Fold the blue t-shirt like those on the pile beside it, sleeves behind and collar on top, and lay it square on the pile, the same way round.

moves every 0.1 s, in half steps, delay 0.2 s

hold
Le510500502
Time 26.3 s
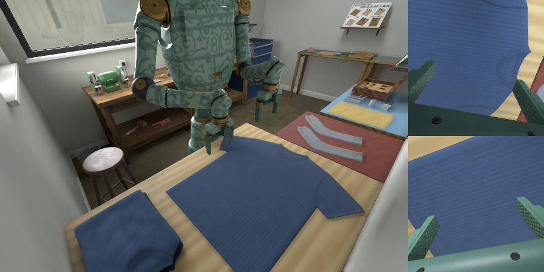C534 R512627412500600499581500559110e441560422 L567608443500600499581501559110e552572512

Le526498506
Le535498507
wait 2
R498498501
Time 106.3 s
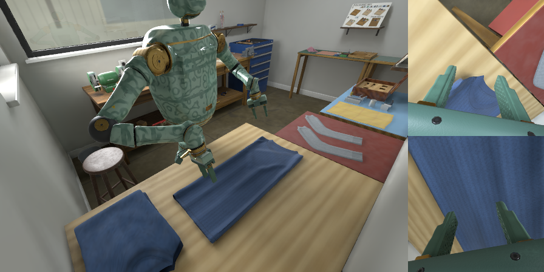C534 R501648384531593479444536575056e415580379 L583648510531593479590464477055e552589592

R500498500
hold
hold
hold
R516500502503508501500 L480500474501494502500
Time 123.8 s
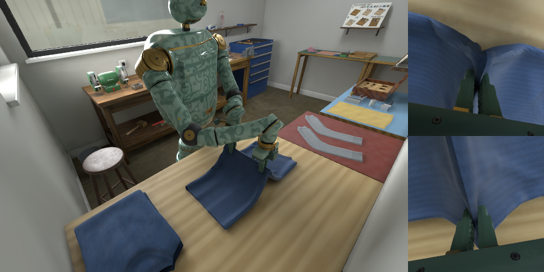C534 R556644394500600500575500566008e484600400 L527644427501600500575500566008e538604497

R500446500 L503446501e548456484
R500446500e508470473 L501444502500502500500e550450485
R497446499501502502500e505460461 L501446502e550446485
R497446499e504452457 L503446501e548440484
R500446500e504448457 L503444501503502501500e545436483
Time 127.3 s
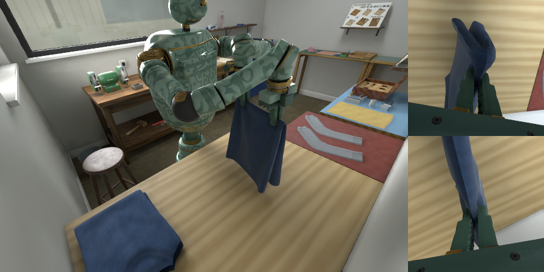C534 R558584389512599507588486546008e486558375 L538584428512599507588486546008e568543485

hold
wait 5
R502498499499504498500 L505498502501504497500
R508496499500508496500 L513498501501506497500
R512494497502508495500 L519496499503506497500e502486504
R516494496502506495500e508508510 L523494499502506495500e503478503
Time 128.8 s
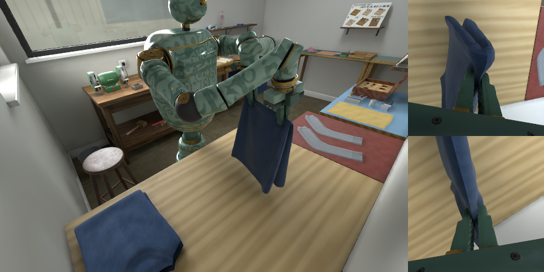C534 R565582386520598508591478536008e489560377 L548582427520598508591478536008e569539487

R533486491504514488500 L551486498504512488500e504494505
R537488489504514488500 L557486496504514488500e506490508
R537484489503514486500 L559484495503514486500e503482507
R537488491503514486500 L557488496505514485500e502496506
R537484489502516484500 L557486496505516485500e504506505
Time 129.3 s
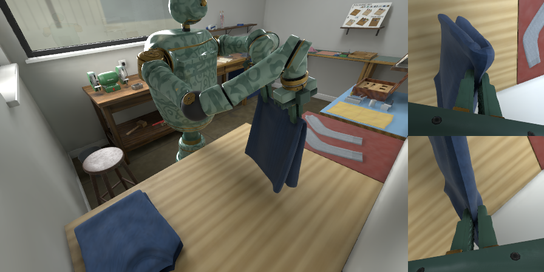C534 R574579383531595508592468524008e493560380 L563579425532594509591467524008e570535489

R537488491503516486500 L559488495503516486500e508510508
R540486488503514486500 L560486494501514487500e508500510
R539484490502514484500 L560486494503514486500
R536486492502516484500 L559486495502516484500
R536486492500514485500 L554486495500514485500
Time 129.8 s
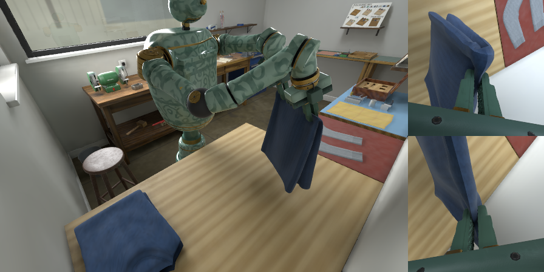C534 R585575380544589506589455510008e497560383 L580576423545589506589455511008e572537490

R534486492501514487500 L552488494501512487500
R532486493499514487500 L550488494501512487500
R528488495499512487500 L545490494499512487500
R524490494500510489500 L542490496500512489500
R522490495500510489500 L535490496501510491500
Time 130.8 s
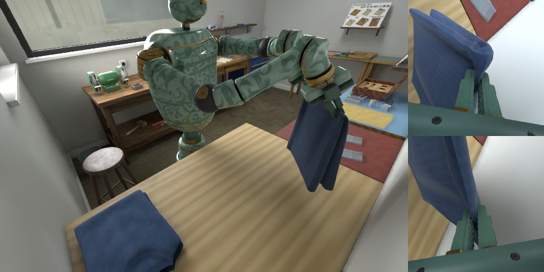C534 R600571376560580495579440494007e502558388 L603571419560580496579439494007e575542493

hold
hold
hold
hold
hold
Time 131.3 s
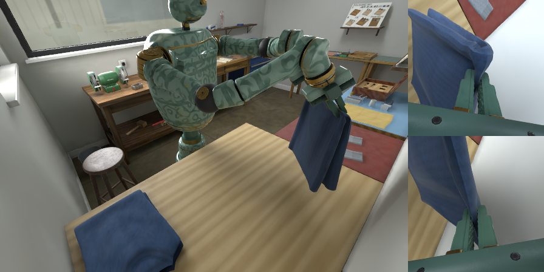C534 R600570376562579495578438493007e502558388 L604570419561579495579439493007e575542493

R499498503
R499496503
hold
hold
hold
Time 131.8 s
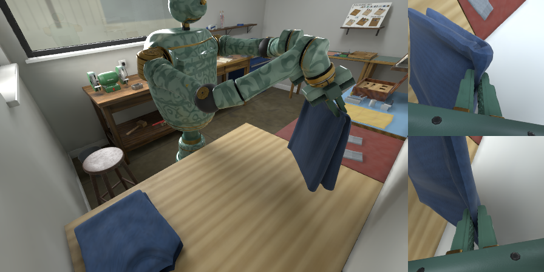C534 R600570376562579495578438493007e502558388 L604570419561579495579439493007e575542493

hold
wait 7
Re508512508
Re514522518
R499498503e520522526
Re520522533
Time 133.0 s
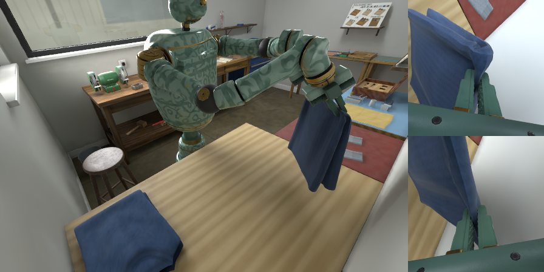C534 R600570376562579495578438493007e503561390 L604571419561579495579439493007e575543493

R499498503e520518533
Re520516533
hold
hold
hold
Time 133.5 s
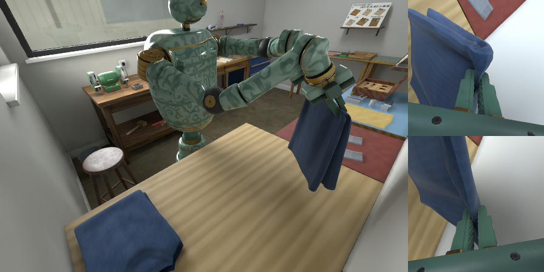C534 R600570376561579495579439493007e508565397 L604571419561579495579439493007e575543493

hold
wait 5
R502498504 L502498506499500498500
R505500507498498501500 L505498511
R507500512 L504500516
R510498518 L506500519500498500500
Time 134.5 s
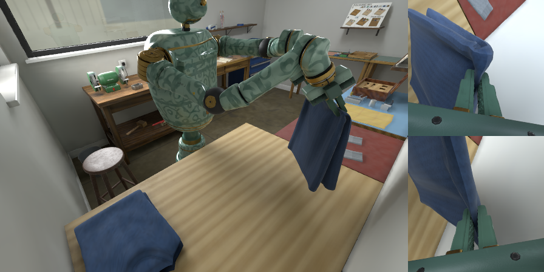C534 R601570376561579495579439493007e508564398 L604570420562579495578438494007e576543494

R511498521 L508498520
R512498523501498497500 L512498523
R513500525 L510500524500498500500
R512500523500498500500 L510500524
R511498521 L509498522
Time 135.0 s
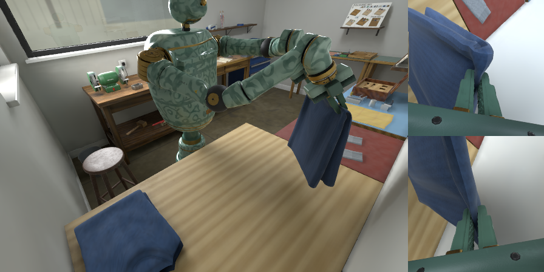C534 R604570381562579496579438495007e510564400 L607571425562579495579438495007e579543499

R510498520 L508498520502498499500
R508498514 L506500515
R504498509499498498500 L502498510
R500498506 L500498504
hold
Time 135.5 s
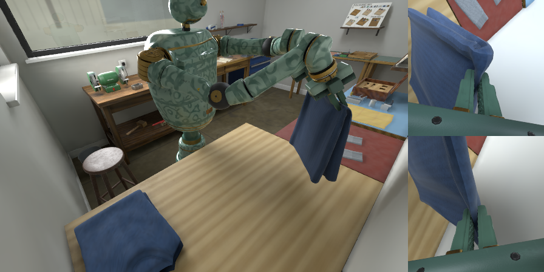C534 R607571386561579496579439495007e512563403 L610571430562579497579438496007e581543502

hold
hold
hold
L498498501499500498500
hold
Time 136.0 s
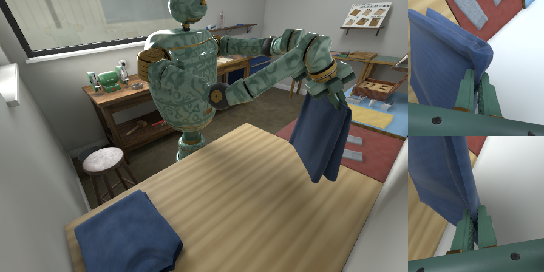C534 R607571387562579496579438496007e512563403 L610571430562579497579438496007e581543503

hold
B500498496
B500493487
L497498499 B500487476
B500482465
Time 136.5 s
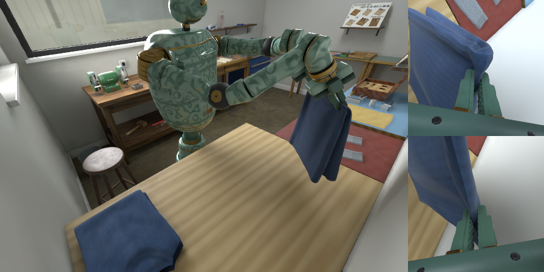C534 R606571385561579496579438496007e510563401 L609571429562579496578438495007e581544500

B500477455
R497498499 B500472447
B499468439
B499465432
B499463428
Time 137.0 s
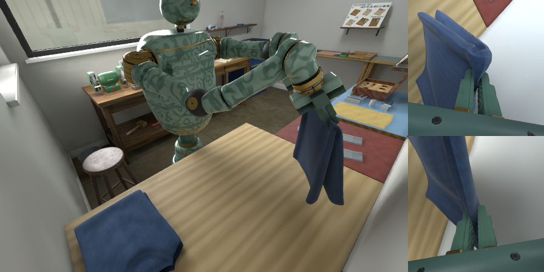C534 R579571354560579485577438483007e483563385 L589571397560579486577438483007e571544469

B499461425
B498459422
B498459423
B499461425
B499463429
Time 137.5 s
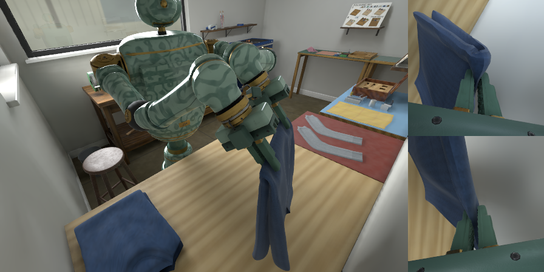C534 R527571317554579471570438464007e447563371 L547571355555578471570438464007e552544433

B499465433
B499470442
B500473449
B500477457
B500483468
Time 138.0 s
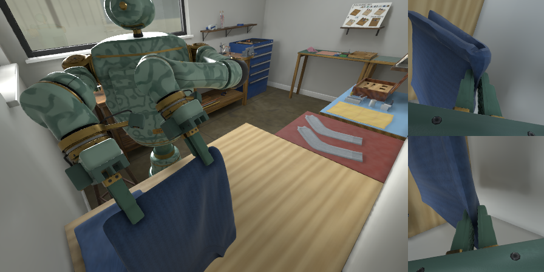C534 R460571292544579457557438446007e396563367 L490571324545578457556438446007e514543395

B500489478
B500495489
hold
hold
hold
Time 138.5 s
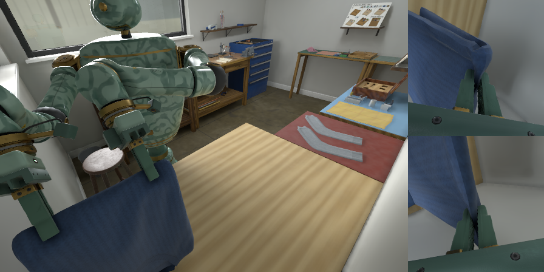C534 R438571289540579453552438441007e384563369 L471571317541578453551438441007e504543388

hold
hold
hold
hold
hold
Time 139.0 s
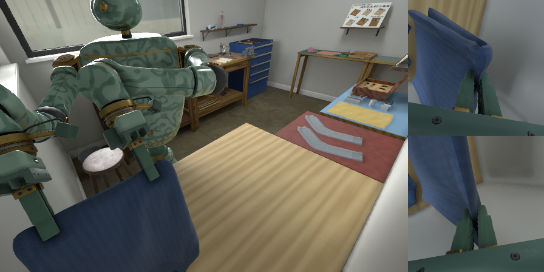C534 R438571289540579453552438441007e384563369 L471571317541578453551438441007e504544388

hold
hold
hold
hold
hold
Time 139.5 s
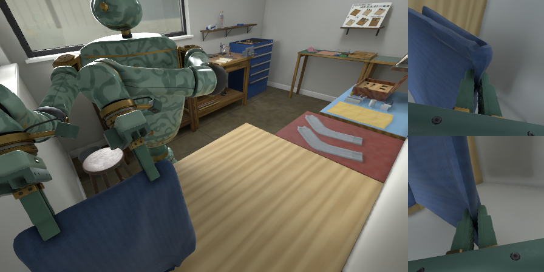C534 R438571289540579453552438441007e384563369 L471571317541578453551438441007e504544388

hold
hold
hold
hold
hold
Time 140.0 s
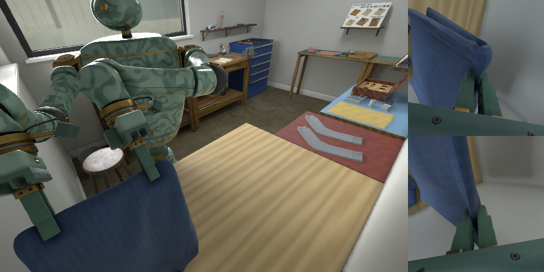C534 R438571289540579453552438441007e384563369 L472571317541578453551438441007e504544388

hold
hold
hold
hold
hold
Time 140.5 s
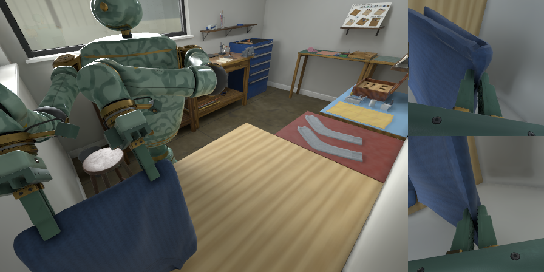C534 R438571289540579453552438441007e384563369 L472571317541578453551438441007e504544388

hold
hold
hold
hold
hold
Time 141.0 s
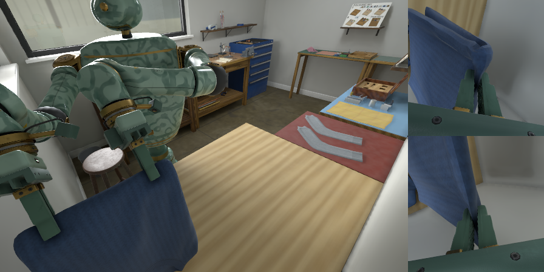C534 R438571289540579453552438441007e384563369 L472571317541578453551438441007e504544388

hold
hold
hold
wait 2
R498508501 L498508501
R497518499501500497500 L496518500
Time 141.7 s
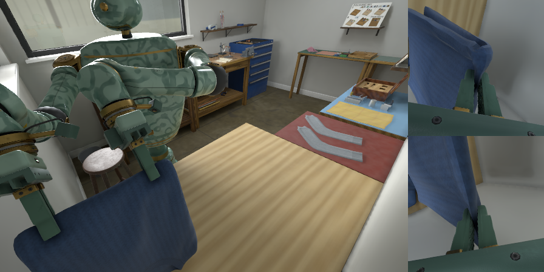C534 R438571289540579453552438441007e384563369 L472571317541578453551438441007e504544388

R497524497 L496522500
R497524497 L493522499500498500500
R497522497500498500500 L494522500
R495524498 L494524500
R494524500 L494524502502500499500
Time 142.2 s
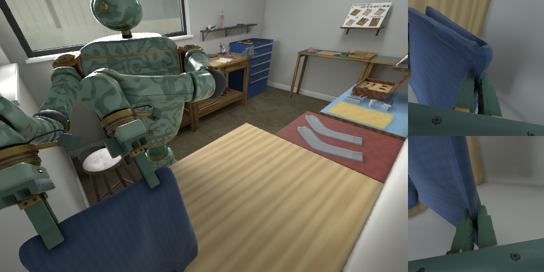C534 R438577288541578454552438441007e383566369 L470577317541578453552438441007e503547388

R496524500500500500500 L494524502
R496522502 L494522502
R497522503 L495522504
R495520504500500500500 L494522507500500500500
R492520508 L492520508
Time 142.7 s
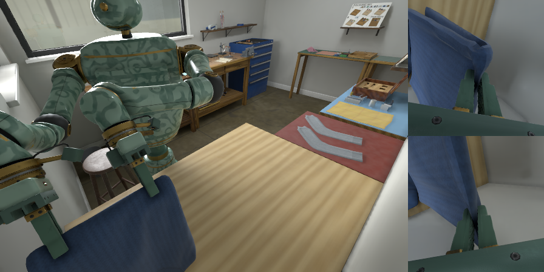C534 R436584287541579454552438441007e382570370 L469584317541579454552438441007e502550388

R488520514 L488518512
R484516520 L484516518500500500500
R481512521 L483514522
R481512523 L481510523
R480510526 L480508524
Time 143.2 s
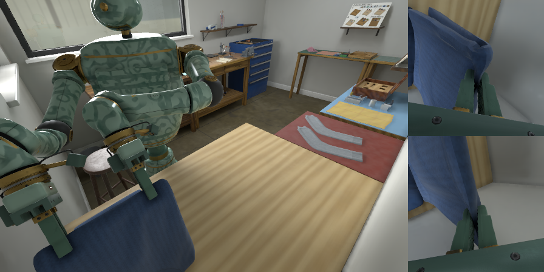C534 R433589291541579454553438442007e378578373 L465589321541579454553438441007e502553388

R478508524 L476508525
R476506525502498499500 L477506527
R477506527 L475506528
R477508527 L476508525
R478510526 L478508524
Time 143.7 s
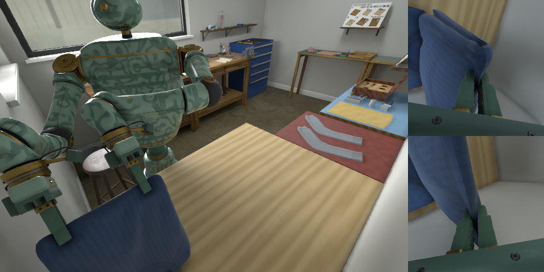C534 R427591298542579454553438442007e372586376 L459591327541579454553438442007e500553387

R480512524 L478510524
R480512524 L480512524
R480512524 L480512524
R481514521 L481512523
R482514520 L481514521
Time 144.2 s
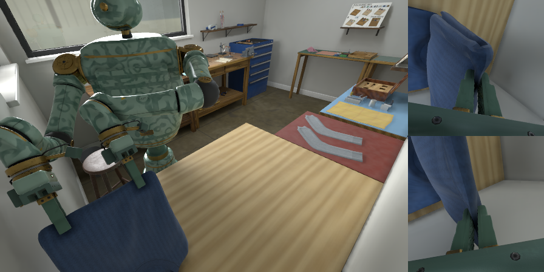C534 R422594304542579454553438442007e368591380 L454594333541579454553438442007e499553387

R482512520 L482514520
R484512520 L484512520
R486514519 L484510518
R485512517 L485512517
R486510514 L487512516
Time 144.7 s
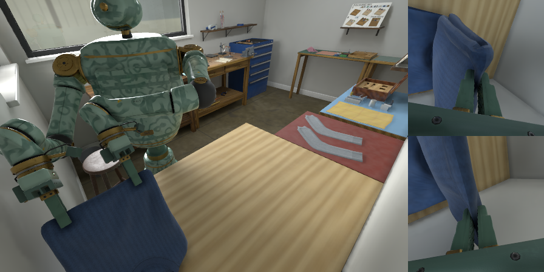C534 R417599310542579454553438442007e363597385 L449599339541579454553438442007e495554387

R493506509
L497500503
hold
hold
hold
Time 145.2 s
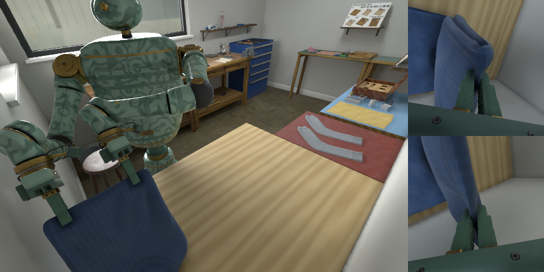C534 R415600312541579454553438442007e361599387 L447600341541579454553438441007e494554387

hold
R498498501
L498498501
hold
hold
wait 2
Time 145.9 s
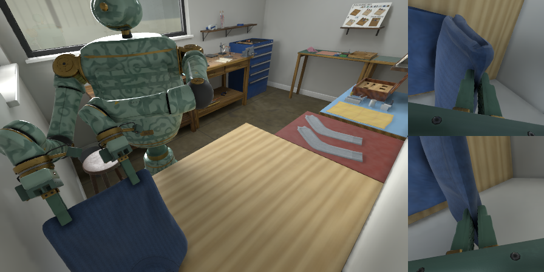C534 R415600312541579455553438442007e361599387 L447600341541579454553438441007e494554386

hold
R494506507 L493506509
R487514516 L487516516
R484518520 L484520520500500500500e489516500
R484520520 L484520520
R482522520 L484520520
R482524520 L482524520
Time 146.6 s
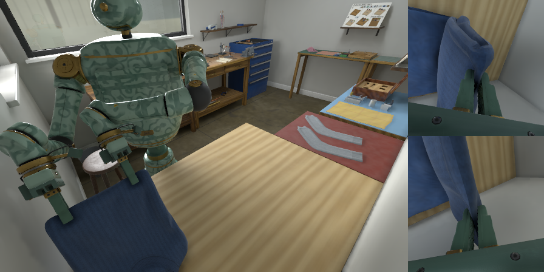C534 R412604315541579454553438442007e358603390 L444604345541579454553438442007e492556387

R481526521 L480526524
R480528524 L480526524
R480528524 L480528524
R480530524 L478530524
R478530524 L478530524
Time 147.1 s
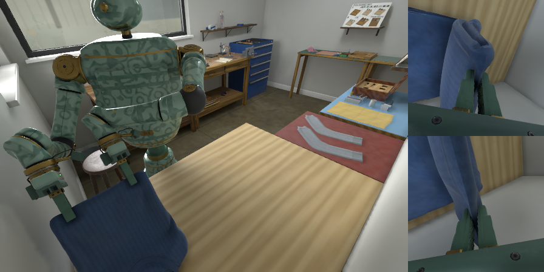C534 R407611321541579454553438442007e353607396 L439611350541579454553438442007e488559387

R477532527503500501500 L478530526501500502500
R477534527 L478532526
R478534526 L477534527503500501500e480528508
R478534524501500502500 L477536527
R478534524 L478536526
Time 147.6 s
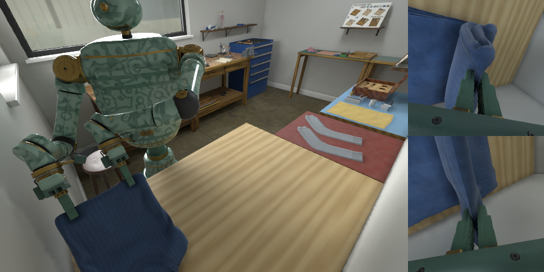C534 R401620328541579455553439441007e347611406 L433620357541579455554439442007e483563387

R480534524 L480534524
R481534523 L479534522
R481536523 L480536524
R481534521 L481534523
R481534521 L481534523
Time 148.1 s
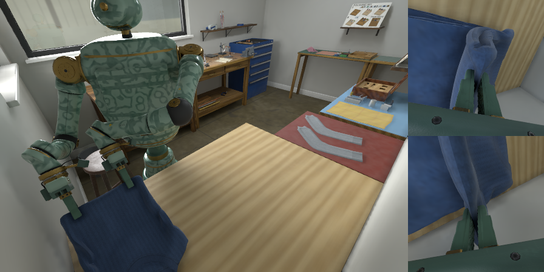C534 R395630334540580455554440441007e342614416 L428630363541580455554439441007e476570390

R482532520 L482532518
R484530518 L484530518
R485530517502502499500 L485528517
R487530516 L485528517501502502500
R486526514 L487526516
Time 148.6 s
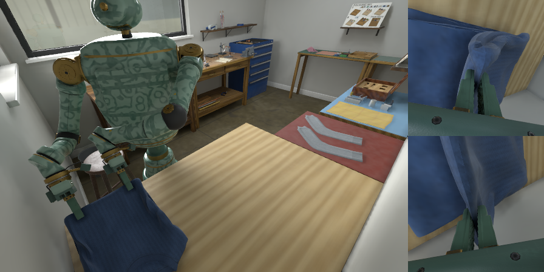C534 R390639339540580455554440441007e338616425 L423639369541580455554439441007e471576393

R486524514 L489524515
R488524514 L488524514503500501500
R490522513501500502500 L490522513
R492520512 L490520513
R491518510 L491518510
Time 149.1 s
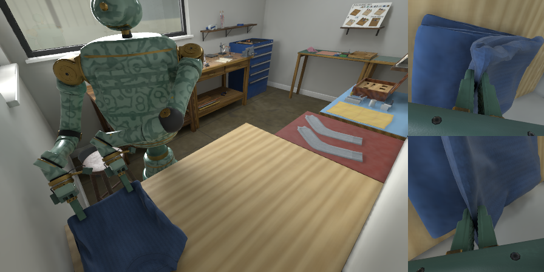C534 R387647343540580456554440440007e336616432 L419647373540580456554441440007e467581397

R492516508 L492516508501500502500
R496508506 L496508506
R499502503
hold
hold
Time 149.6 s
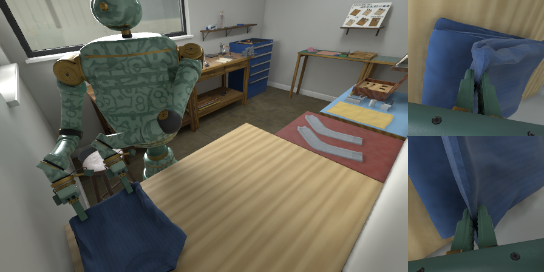C534 R385651345540581456554441441007e335616435 L418651375540581457555441440007e465584399

R499502503503500501500 L497502503500502500500
R496506506 L493506505
R495508509 L494510507
R495510509 L495512509
R494510507 L493512509
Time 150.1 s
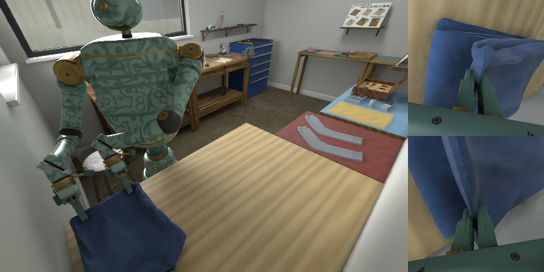C534 R384652346539581457555442440007e334616436 L417652375539581456554441440007e464585400

R492512508 L492510508
R493512509 L492512508e495518513
R493512509 L493514509e496524517
R494512507 L493512509e495520515
R494512507 L494510507e495516513
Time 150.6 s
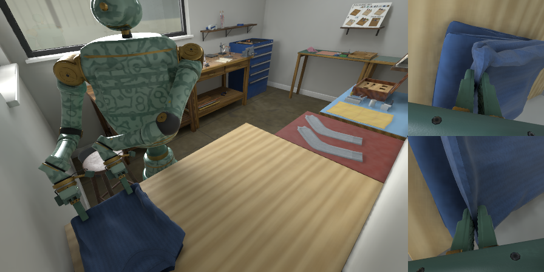C534 R383655348539581457555442440007e333616439 L415656378539581456554441440007e462588403

R494510507 L496510506
R496510506 L496510506
R498508505 L495508504
R497506503 L497506503e498512512
Le502512510
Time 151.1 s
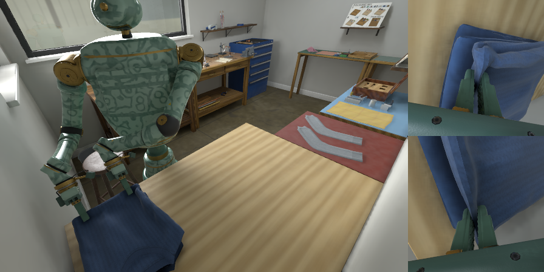C534 R382658350539581457555442440007e333616441 L414659379539581456554441440007e461591405

L501500502
hold
hold
R500498500500500500523 L501500502500500500523
hold
R501500502
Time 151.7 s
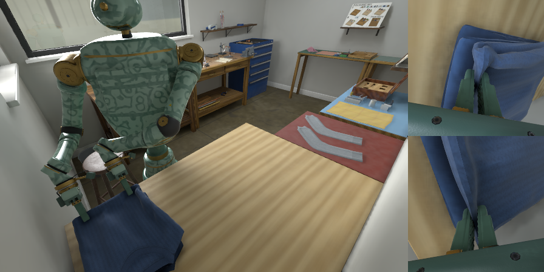C534 R381659350539581457555442440007e333616441 L413659379539581456554441440007e461593407

hold
hold
R500498500 L498498501e496488491
Le490476482
Le491474484
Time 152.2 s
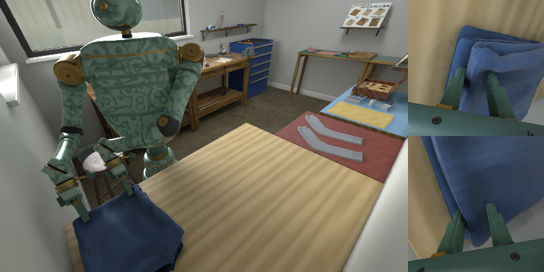C534 R381659350539581457555442440030e333616441 L414659379539581456554441440030e461593407

R497498503 L497498503
R492498508500502500500 L495498509503500501500
R491498510 L493498509
R491498510503500501500 L491498510503500501500
R491498510503500503500 L491496510503500501500
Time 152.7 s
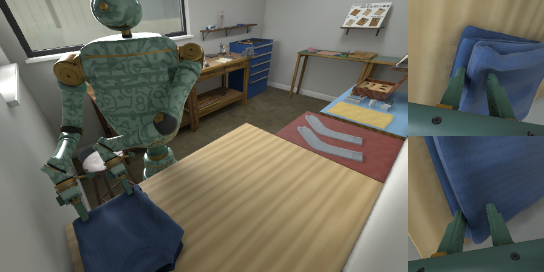C534 R380659351539581457554442440030e332615442 L412659381539581457554442440030e459589404

R492496512503500503500 L491496510503500503500
R490494513503500503500 L490494513503500503500
R490492513504500505500e496500506 L490492513504500505500
R490492513504500505500 L489492511504500505500
R490490513506500504500 L492490512506500504500e505504502
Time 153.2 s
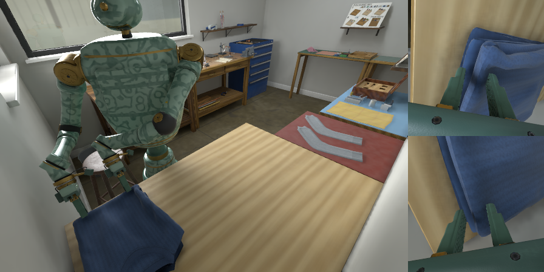C534 R377658354537583459556445438030e330614443 L410658384537583459555445438030e458588404

R488484514507500506500 L491482515507500506500e511512506
R490478513508500508500 L491478515508500508500e515514505
R492474512510500509500 L491474510508500508500e514506498
R495470509510498509500 L495470509508500508500
R500468506508498510500 L499470507508500508500
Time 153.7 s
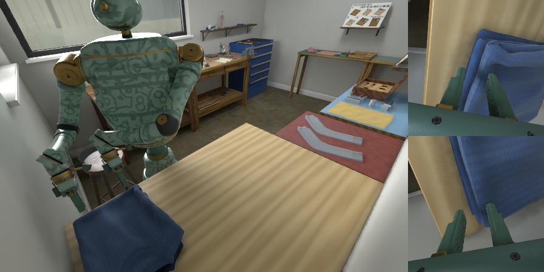C534 R375652358531588465559453434030e327613442 L407652387531588465559453434030e461590405

R504468505508500508512 L502468504508500508512
R506468504507500506500 L505468502508498508500
R505466502507500506522 L507466501507500506522
R505466502508500508500 L507466501506500504500
R508466503507500506512 L508466503507500506512
